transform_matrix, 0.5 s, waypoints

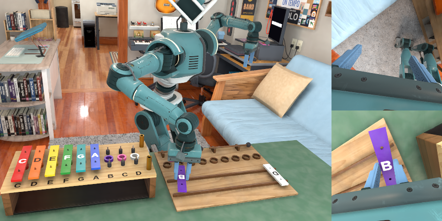R 349 -550 82, -1 0 -100, -86 -50 1, 29. L 283 387 294, 0 0 -100, 0 -100 0, 110. Base. Camera 691 -1311 704, -44 80 -41, 86 51 6
right matrix: 0.503 -0.865 -0.007 0.349 -0.865 -0.503 -0.002 -0.550 -0.002 0.008 -1.000 0.082; gripper: 0.029
left matrix: 1.000 0.000 0.000 0.283 0.000 -1.000 0.000 0.387 0.000 0.000 -1.000 0.294; gripper: 0.110
base: 0.000 0.000 0.000

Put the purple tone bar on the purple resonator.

right matrix: -0.047 -0.999 -0.004 0.323 -0.999 0.047 -0.001 -0.561 0.001 0.004 -1.000 0.146; gripper: 0.021
left matrix: 1.000 -0.001 0.001 0.283 -0.001 -1.000 0.000 0.387 0.001 0.000 -1.000 0.294
